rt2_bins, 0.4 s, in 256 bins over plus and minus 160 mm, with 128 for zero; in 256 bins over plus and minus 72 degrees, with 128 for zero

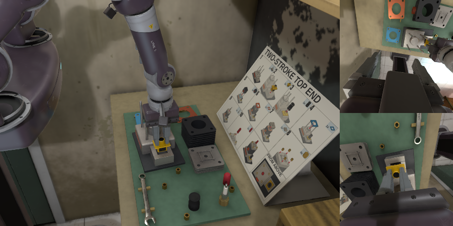R 407 -30 98, 0 0 -100, -100 -8 0, 20. L 384 156 300, 0 0 -100, 0 -100 0, 94. Base. Camera 291 -697 677, 17 80 -58, 98 -21 0

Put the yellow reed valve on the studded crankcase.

0 128 127 124 128 128 128 214 128 128 128 128 128 128 0 128 128 128
